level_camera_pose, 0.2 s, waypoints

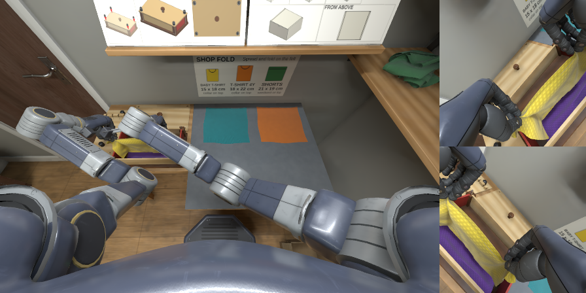R -263 549 361, 2 100 -4, -27 4 96, 0, tips 15 40 124, 22 51 126, 5 49 125, -13 47 122, -28 49 109. L -438 551 362, 0 100 -4, -28 -4 -96, 0, tips 15 -33 123, 21 -47 125, 5 -44 124, -12 -47 122, -28 -49 109. Base. Head 0 60. Camera 724, 0 87 50, 100 0 0
R434637340502600496473504596000t500500500i500500500m500500500r500500500l500500500 L390638340500600496472496404000t500500500i500500500m500500500r500500500l500500500 B500500500 E500500

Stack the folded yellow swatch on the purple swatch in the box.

R434641337501600497473504596000t505534481i497480490m500491495r500501500l500501500 L391641338499600497472497404000t504468485i498519491m500506496r500499500l500499500
